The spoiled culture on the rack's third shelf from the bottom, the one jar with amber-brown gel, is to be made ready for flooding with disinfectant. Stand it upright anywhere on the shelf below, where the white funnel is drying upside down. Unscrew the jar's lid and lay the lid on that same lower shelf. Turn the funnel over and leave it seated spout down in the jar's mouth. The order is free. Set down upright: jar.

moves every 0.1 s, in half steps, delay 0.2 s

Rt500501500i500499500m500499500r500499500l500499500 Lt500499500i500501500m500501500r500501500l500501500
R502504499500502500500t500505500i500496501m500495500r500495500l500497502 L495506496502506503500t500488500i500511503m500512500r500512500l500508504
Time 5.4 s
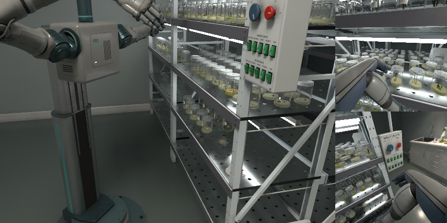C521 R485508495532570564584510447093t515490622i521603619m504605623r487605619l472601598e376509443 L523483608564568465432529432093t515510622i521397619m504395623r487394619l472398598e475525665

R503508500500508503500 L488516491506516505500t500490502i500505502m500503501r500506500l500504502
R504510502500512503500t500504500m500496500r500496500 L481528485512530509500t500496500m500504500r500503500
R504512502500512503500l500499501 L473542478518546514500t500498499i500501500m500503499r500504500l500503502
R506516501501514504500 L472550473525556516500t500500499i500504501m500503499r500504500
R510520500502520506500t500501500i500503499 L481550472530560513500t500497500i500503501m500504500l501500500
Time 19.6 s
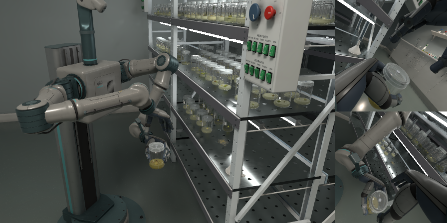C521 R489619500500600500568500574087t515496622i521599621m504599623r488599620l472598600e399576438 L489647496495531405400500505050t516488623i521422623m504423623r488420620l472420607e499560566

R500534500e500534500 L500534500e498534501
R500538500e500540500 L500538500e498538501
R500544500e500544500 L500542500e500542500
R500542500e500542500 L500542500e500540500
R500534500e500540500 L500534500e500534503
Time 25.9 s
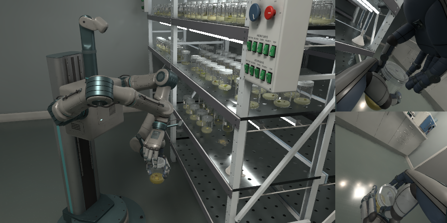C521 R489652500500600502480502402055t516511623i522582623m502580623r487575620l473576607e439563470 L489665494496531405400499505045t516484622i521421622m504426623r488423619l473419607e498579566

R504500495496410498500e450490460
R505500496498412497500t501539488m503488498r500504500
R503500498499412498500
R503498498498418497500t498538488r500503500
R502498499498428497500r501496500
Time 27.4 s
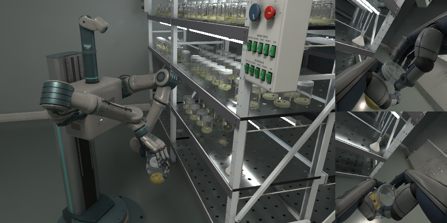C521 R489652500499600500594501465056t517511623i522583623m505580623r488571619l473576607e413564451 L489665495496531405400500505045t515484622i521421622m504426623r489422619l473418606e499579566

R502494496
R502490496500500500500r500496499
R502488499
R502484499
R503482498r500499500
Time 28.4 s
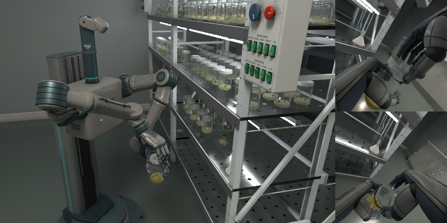C521 R489647500500600500594500466056t513511623i522583623m505581623r487572619l473576607e409563450 L489665495495531405400500505045t515484622i521422622m504426623r488422619l472418606e499579566

hold
hold
R500496500 L500500500e495498494
R499492498 L501502502e490494487
R498486497 L511500511500494500500e490492490
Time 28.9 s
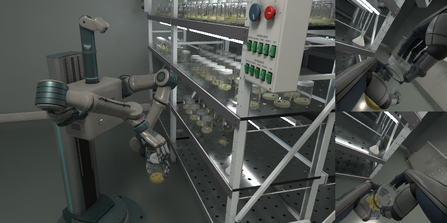C521 R489647500500600500594500466056t514511623i522583623m504581623r487572619l473576607e409563450 L489665495496531405400500505045t515484622i521422622m504426623r487422619l472418606e499580566

R498482494 L522498526500486500500e500496503
R498482491 L541496544500474500500e517506525
R496484488 L557496557500464500500e529512541
R493486485 L565498566500462500500e529514548
R494488482t504537488m501485497 L569496568500462500500e526510551
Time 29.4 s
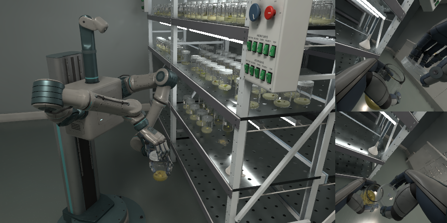C521 R489642498500600500594500466056t514511623i522583623m504581623r487572619l473576607e405563450 L496665503510531405401500490045t515484622i521422622m504426623r487422619l472418606e501580570

R496492485 L572492568500462500500e523504553
R498496491 L578492569500462500500e519496551
L578492566500464500500e514494547
L577492564500464500500e511492547
L580492565500464500500e508492544
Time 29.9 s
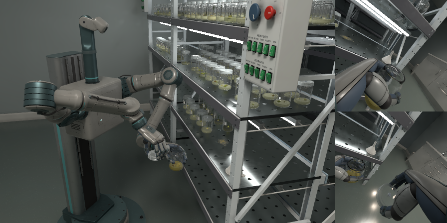C521 R488640495500600500594500466056t515511623i522583623m504581623r487572619l473576607e401563448 L517663522542531415410500456045t515484622i521422622m504426623r487422619l472418606e506580584

R500498500 L580494562500466500500e506492541
L583496560500466500500e504494535
L584500554500466500500e503496528
L586498553500468500500e501498522
L584498551500470500500e501500522
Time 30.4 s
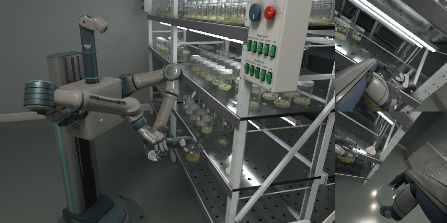C521 R488640495500600500594500466056t515511623i522583623m504581623r487572619l473576607e401563448 L538662539565531431427500432045t515484622i521422622m504426623r487422619l472418606e508578593

L581500544500472500500e503506518
L584502534500474500500e503508508
L581504521501480502500e503510498
L577504509501486502500e504514492
L575506503500488500500e504518489
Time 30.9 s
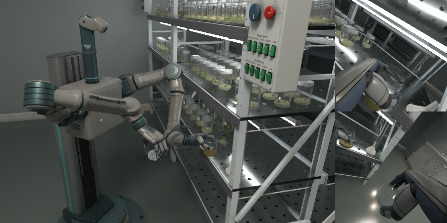C521 R488640495500600500594500466056t515511623i522583623m504581623r487572619l473576607e401563448 L564663553583531453450500413045t515484622i521422622m504426623r487422619l472418606e509580597

L570506502500490500500e505524486
L553510500501492502500e503520488
L534514499
L517518499500498500500
L507518500
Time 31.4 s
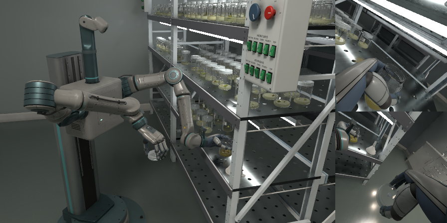C521 R488640495500600500594500466056t515511623i522583623m504581623r487572619l473576607e401563448 L583665554587531461459500409045t515484622i521422622m504426623r487422619l472418606e510585594

L502514499
L499510498
hold
hold
hold
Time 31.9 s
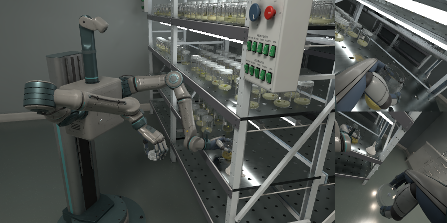C521 R488640495500600500594500466056t515511623i522583623m504581623r487572619l473576607e401563448 L584668554587530462460501408045t516484622i521422622m504426623r488422619l473418606e510588592

hold
Lt499483496i499511499m500504499r500504500l500503500
Lt501500500i501500500m499500500r500501500l501500500
Lt500502500i500498500m500498500r500498500l500498500
Lt499504500i500497500m500496500r500496500l499496499
Lt499509500i499491500m500487500r500490500l500495499
R500500500 Lt498519499i499484498m500479500r500484500l499485494
L500500500t499514500i500487499r500488500l499489496
Lt499507500r500492500
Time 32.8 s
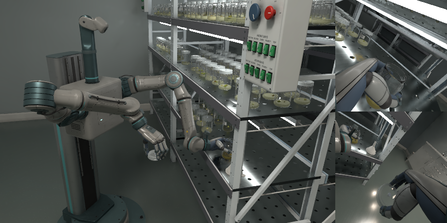C521 R488640495500600500594500466056t515511623i522583623m504581623r487572619l473576607e401563448 L584669554587531462460500408062t516492622i521413623m504416623r488414620l473412605e510588592

hold
Lt500499500l500501500
L498498501
L497496502
L486492505
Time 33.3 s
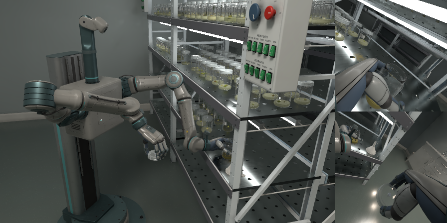C521 R488640495500600500594500466056t515511623i522583623m504581623r487572619l473576607e401563448 L584669554587531462460500408084t515502622i521403621m504403623r488403620l472404601e510588592

L471490512e499484518
L456490521e499482526
L444492525e498480524
Rt504537487i498474496m500486497r501499500 L435494527e497480520
L433492528e497482522
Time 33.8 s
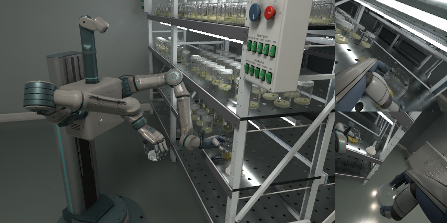C521 R488640495500600500594500466056t515511623i522583623m504581623r487572619l473576607e401563448 L576667558587531462460500408084t515502622i521403621m504403623r488403620l472404601e510584597

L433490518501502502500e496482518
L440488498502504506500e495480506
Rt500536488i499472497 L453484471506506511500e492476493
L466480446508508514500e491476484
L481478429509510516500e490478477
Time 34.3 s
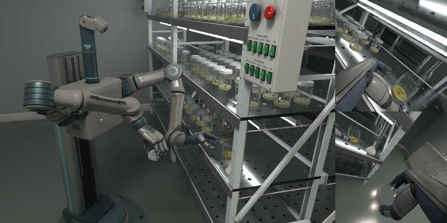C521 R488640495500600500594500466055t518512623i521584623m503581623r488572619l473576607e401563448 L559664561585535460458500409084t515502622i521403621m504403623r488403620l472404601e508578600

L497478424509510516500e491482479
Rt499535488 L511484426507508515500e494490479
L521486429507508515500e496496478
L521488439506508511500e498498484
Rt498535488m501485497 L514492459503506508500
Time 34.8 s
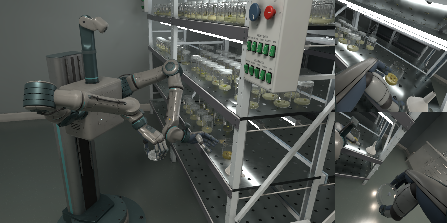C521 R488640495500600500594500466056t518512623i520584623m503581623r488572619l473576607e401563448 L557659541576549457450500413084t515502622i521403621m504403623r488403620l472404601e506574594

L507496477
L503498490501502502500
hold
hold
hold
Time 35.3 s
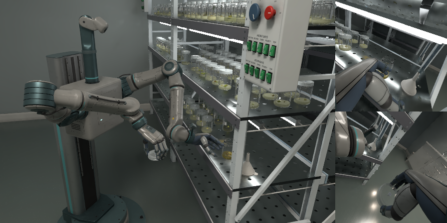C521 R488640495500600500594500466056t515512623i520584623m503582623r488573619l473576607e401563448 L559658533571554456447500415084t515502622i521403621m504403623r488403620l472404601e506574592

L508500497499496498500t500493500i500507501m500507500r500506500l500499500
L518502491498492494500t500488500i500511502m500512500r500511500l500503502
L532504483496488488500t500488500m500512500r500510500
L544504479492484483500t500491500i500515501m500512500r500510500l500508503e502536460
L550506477491482482500t500494500i500513500m500512500r500511500l500510503e502544456
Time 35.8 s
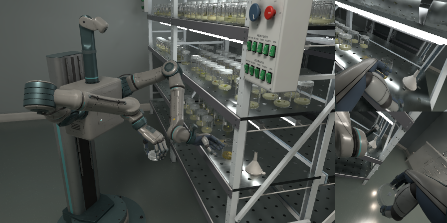C521 R488640495500600500594500466056t515512623i521584623m503582623r488573619l473576607e401563448 L562658532575552458451501413067t515493622i521411623m504412623r488411620l472405602e506576587

L553506474491480482500t500495500i500510500m500510500r500511500l500509503e498550451
L552504476492484486500t500495500i500502500m500505500r500505499e497546460
L554506482494488489500t500494500i500502500m500503500r500504499l500506502
L551504488497494492500t500496500i500502500m500501500l500508502
L551504491t500496499i500507499m500504499r500502500
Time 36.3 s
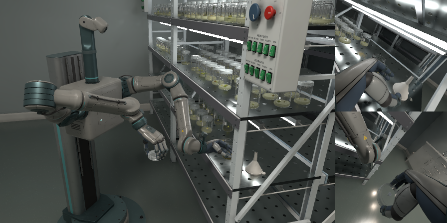C521 R488640495500600500594500466056t515512623i521584623m503582623r488573619l473576607e401563448 L577659526587536468466500406043t515483622i521425623m504426623r488424619l472417606e506589576

L548502494500500500500t500499500i500501500m500501500
L546502495t500493499i500503500m500502500
L540502492t501484496i499507499m500503499e498524494
L531502494t500499500i500498500m500498500e500524493
L522500496t500505501e501520494
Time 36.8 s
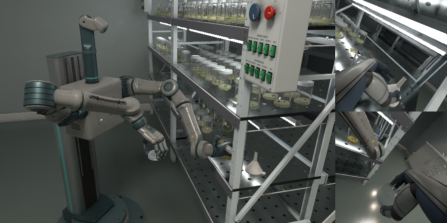C521 R488640495500600500594500466056t515512623i521584623m503582623r488573619l473576607e401563448 L591660523589534470468500405032t515476621i521430623m504429623r488426619l472424608e505597572

L513500497m500497501
L507500500
L502500499
hold
hold
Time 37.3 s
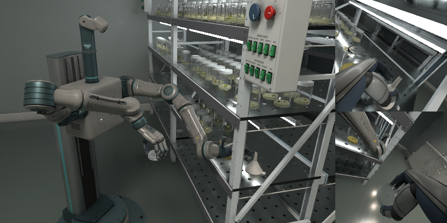C521 R488640495500600500594500466056t515512623i521584623m503582623r488573619l473576607e401563448 L595660522589534469467500405035t515477622i521427623m504427623r488426619l472424608e505599571

L502500503
L506500505
L512500506
L515502506
L518502504
L518502501
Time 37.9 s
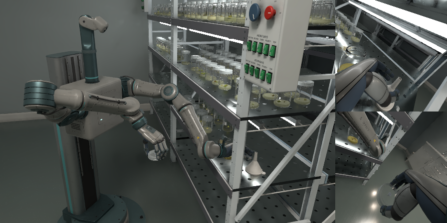C521 R488640495500600500594500466056t515512623i521584623m503582623r488573619l473576607e401563448 L597660523589534469467500405036t515477622i521427623m504427623r488426619l472424608e505600572

L516500498
L510500497
hold
hold
hold
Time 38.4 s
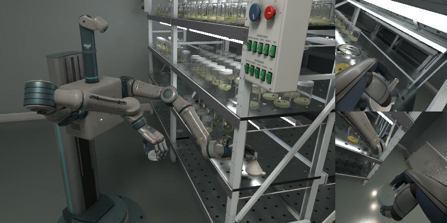C521 R488640495500600500594500466056t515512623i521584623m503582623r488573619l473576607e401563448 L601661523589534469467500405036t515477622i521427623m504427623r488426619l472424608e504603570

Rt499535488m502484497r500497499 L503500500t500495500i500505500m500505500r500504500l500505500
L504502499
Li500505500m500505500r500504500l500505500
Rr501495499 Lt500496500i500505500m500505500r500504500l500506500
Li500505500m500505500r500504500l500506500
Lt500497501i500506500m500506500r500504500l500506500
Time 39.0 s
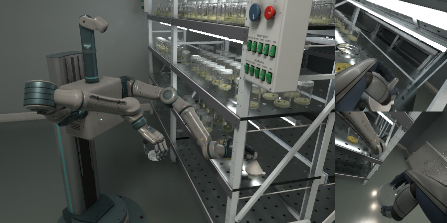C521 R488640495500600500594500466056t513513623i521584623m504582624r487573619l473576607e401563448 L602661523589534469467500405025t515473622i521432623m504432623r488431619l472430608e504604570

Lt500497500i500506499m500506500r500504500l500505500
Lt500496500i500505499m500506500r500504500l500504500
Lt499495500i500505499m500506500r500504500l500504500
Rt502535488 Lt500499500i499500500m500501500r500505500l500505500
Lt500494498i500501500m500501499r500508500l500505500
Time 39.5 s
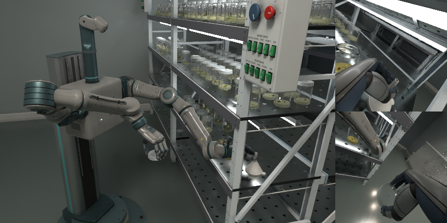C521 R488640495500600500594500466056t513513623i521584623m504582624r488573619l473576607e401563448 L602661523589534469467500405014t515469622i521440622m504440624r488437619l472439608e504604570

L500498500t501492497i500502500
L500494500t500491497i500504499m500504498r500506500l500503500
L500488500m500505498r500501500
L496482501t500493498i500505499
L487480503
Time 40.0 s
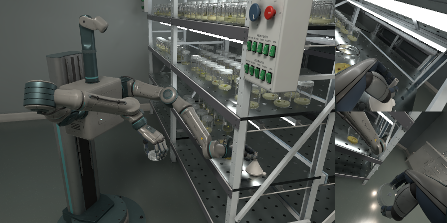C521 R488640495500600500594500466056t514513623i521584623m504582624r488573619l473576607e401563448 L602660523589534469467500405012t516468622i521440622m504440623r488446619l472445607e504602570

Rt503535488m500483496 L470482503r500501500
L451488502e507462522
L434492503
Rm501484497r501497500 L424494505500502500500
L416494512500504500500
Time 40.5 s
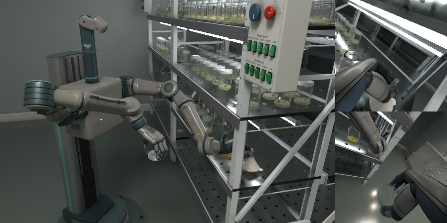C521 R488640495500600500594500466056t515512623i521584623m503582624r488572619l473576607e401563448 L593656524589534469467500406012t515468622i521441622m504441623r488446619l472445607e506593574

L415496517500506500500e501456524
Rr500498500 L412496520498508501500e501460527
L421490518491504504500e498460527
L432484517483496511500e497462530
Rr501500500 L445478514472490519500e498462537
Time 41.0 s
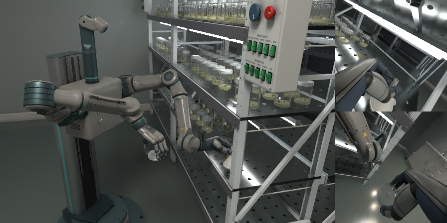C521 R488640495500600500594500466056t515512623i521585623m503582624r488573620l473576607e401563448 L570654528587535464462498407012t515468622i521441622m504441623r488446620l472445607e505580581

L457476513462484526500e500466550
L463476514457480530500e501472557
Rt501535488i500471496r500497499 L463480514457480533500e500476563
L459488516460482536500e501484570
L456494521460486540500e501492580
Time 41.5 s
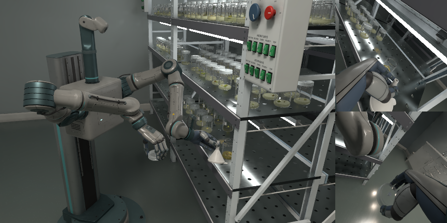C521 R488640495500600500594500466056t515512623i521585623m503582624r488573620l473576607e401563448 L556648532583541463478463410012t515468622i521441622m504441623r488446620l472445607e505571595

L454500522464490542500e498502587
L449508526467492546500e497514595
L447516530468496547500e494528598
L446520534469500549500e489540604
L445526540469504549500e480550609
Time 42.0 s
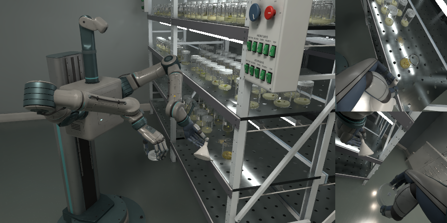C521 R488640495500600500594500466055t515512623i522584623m504582624r488573619l473576607e401563448 L542648537569557455509431428012t515468622i521441622m504441623r488446620l472445607e504573619

L446530541468506547500
R507502502 L449530542466504548500
R518508507504502502500 L453528541466500548500
R537518512510502503500 L459524542467496546500
R559528521514502505500 L463522541467490546500
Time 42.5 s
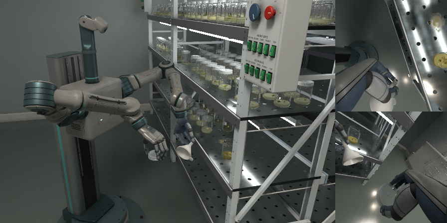C521 R489640495500600501594500466055t515512623i522584623m504582624r488573619l473576607e403563449 L526655547539564434541424451012t515468622i521441622m504441623r488446620l472445607e495588647

R575536529514504505500 L469518539468484544500
R583540532514502502500 L475516537473480543500
R586540533510500500500 L475512537477476545500
R584540534506498498500 L479508531481472545500
R585540538504494495500 L481506532482472546500
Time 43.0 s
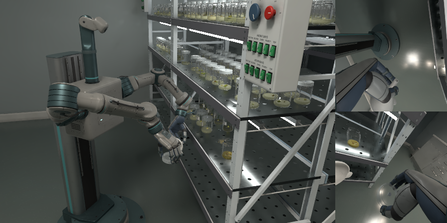C521 R505648502496599512593508465055t515512623i522584623m504582624r488573619l473576607e420567453 L517659556525556421573436478012t515468622i521441622m504441623r488446620l472445607e483599660

R584540537500490493500 L483504533484474548500
R584540537493484490500 L484502535484476548500
R584540537489480489500 L487500535484478548500
R581540536487478487500 L488498537484478548500
R578538536485474487500 L489498539484480548500
